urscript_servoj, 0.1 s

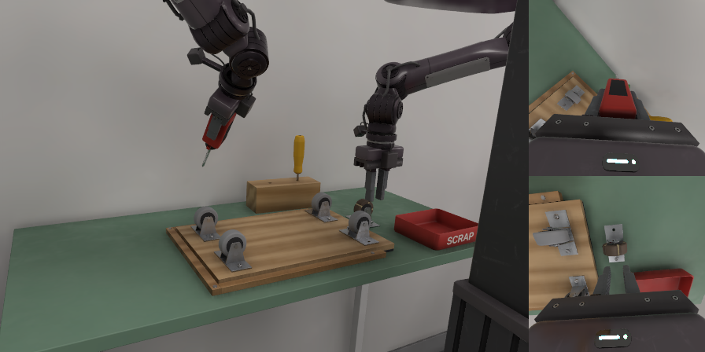R joints 40 30 -74 82 -68 -39 -59, 401 -119 80, 0 0 -100, 12 -99 0, 22. L joints 88 69 -142 127 10 -55 -30, 443 261 247, 71 7 -71, 58 -63 52, 42. Torso joints 946. Base. Camera -422 479 371, 91 -34 -25, -34 -94 4
servoj([0.7010, 0.5255, -1.2997, 1.4269, -1.1874, -0.6792, -1.0373]) # right
rq_move(204) # right
servoj([1.5438, 1.2029, -2.4805, 2.2108, 0.1698, -0.9669, -0.5250]) # left
rq_move(158) # left
set_torso([0.946])
set_base([0.000, 0.000, 0.0000])

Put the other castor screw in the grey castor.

servoj([0.6898, 0.5098, -1.3180, 1.3812, -1.1355, -0.6747, -1.0803]) # right
servoj([1.5447, 1.2040, -2.4821, 2.2130, 0.1747, -0.9681, -0.5294]) # left
rq_move(181) # left
set_base([0.000, 0.000, 0.0001])
